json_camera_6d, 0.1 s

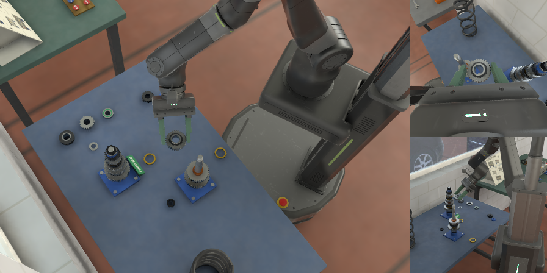R -80 6 1243, 4 93 37, -99 9 -12, 57. Base. Camera 1397, 7 -41 -91
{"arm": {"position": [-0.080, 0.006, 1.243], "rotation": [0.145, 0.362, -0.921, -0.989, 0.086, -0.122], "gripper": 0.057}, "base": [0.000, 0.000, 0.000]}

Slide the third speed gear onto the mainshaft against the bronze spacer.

{"arm": {"position": [-0.042, 0.024, 1.226], "rotation": [0.145, 0.359, -0.922, -0.989, 0.089, -0.121], "gripper": 0.042}, "base": [0.000, 0.000, 0.000]}
